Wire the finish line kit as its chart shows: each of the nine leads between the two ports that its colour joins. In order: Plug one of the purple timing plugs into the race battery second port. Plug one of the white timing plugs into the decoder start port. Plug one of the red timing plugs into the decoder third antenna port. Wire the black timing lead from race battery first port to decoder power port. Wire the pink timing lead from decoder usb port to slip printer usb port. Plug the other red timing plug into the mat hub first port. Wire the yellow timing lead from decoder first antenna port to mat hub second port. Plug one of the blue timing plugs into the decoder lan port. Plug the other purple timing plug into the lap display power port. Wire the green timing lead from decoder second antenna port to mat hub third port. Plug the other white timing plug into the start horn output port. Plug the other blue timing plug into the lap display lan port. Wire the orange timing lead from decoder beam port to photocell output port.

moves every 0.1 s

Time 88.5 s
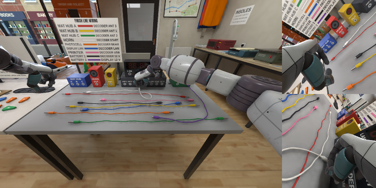C533 R500591422501595531401496514000t524549633i528565635m509554590e599545319 L376561360474596510499510401006t524460633i526423635m509446593e329533233 E500533

R500500509i500498499m500500496
R500500510m500500497
R500500509m500501497
R500500506t500501499i500499499
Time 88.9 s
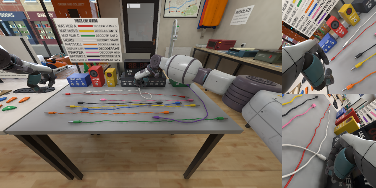C533 R500591425501595531401496514000t524549633i528565635m509554586e596545321 L376561360474596510499510401006t524460633i526423635m509446593e329533233 E500533

Rm500501499
R501500504
hold
R500500500e501495500
R501500496
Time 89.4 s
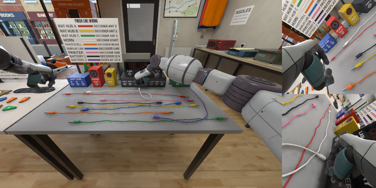C533 R500591425501595532401496513000t524548633i528565635m508554585e596545321 L376561360474596510499510401006t524460633i526423635m509446593e329533233 E500533

hold
hold
hold
R499500499
